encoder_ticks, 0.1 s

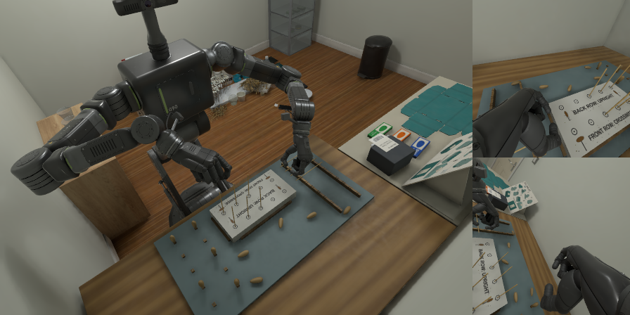R joints 99 53 -80 120 -115 59 -146, 490 -119 297, 33 5 -94, 74 61 29, 19, tips 16 23 106, 17 70 107, 6 44 74, -10 40 66, -21 39 59. L joints 37 54 -38 108 72 -57 44, 469 176 95, -16 -58 -80, -99 11 11, 11, tips 18 -29 106, 17 -66 108, 7 -44 74, -10 -40 66, -21 -39 59. Torso joints 303. Base. Camera 929 -308 878, -59 35 -72, 60 80 -10
3171,2653,1138,3416,741,2720,386,19,16,23,106,17,70,107,6,44,74,-10,40,66,-21,39,59,2466,2660,1617,3281,2868,1399,2546,11,18,-29,106,17,-66,108,7,-44,74,-10,-40,66,-21,-39,59,303,0,0,2048

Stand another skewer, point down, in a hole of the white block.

3171,2653,1138,3416,741,2720,386,20,16,23,106,16,70,107,6,44,74,-10,40,65,-21,39,59,2517,2662,1582,3279,2799,1316,2555,11,18,-29,106,18,-66,108,7,-44,74,-10,-40,66,-21,-39,59,303,0,0,2048
